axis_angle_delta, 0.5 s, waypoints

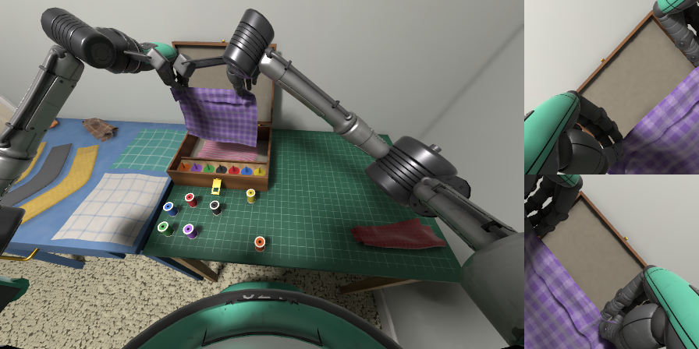R 575 61 322, 38 0 -92, 89 25 37, 0, tips 15 39 125, 21 52 126, 4 50 125, -12 47 122, -28 49 109. L 587 218 324, 38 -3 -93, -88 29 -37, 0, tips 16 -43 123, 21 -57 125, 5 -55 124, -13 -51 122, -28 -53 109. Base. Head 0 48. Camera 108 0 549, 61 0 -79, 0 -100 0

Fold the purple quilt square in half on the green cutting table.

right position: 2.4 -0.2 -1.2; rotation: 0.19 0.98 -0.11 0.7; thumb: 0.1 1.0 -0.3; index: 0.0 -0.7 -0.3; middle: 0.0 -0.1 -0.1; ring: 0.0 0.0 0.0; little: 0.0 0.0 0.0
left position: 2.1 -0.1 -1.3; rotation: 0.04 0.84 0.54 0.8; thumb: 0.0 -0.4 -0.1; index: -0.1 0.3 -0.1; middle: 0.0 0.0 0.0; ring: 0.0 -0.1 0.0; little: 0.0 -0.1 0.0
base: 0.0 0.0 0.1
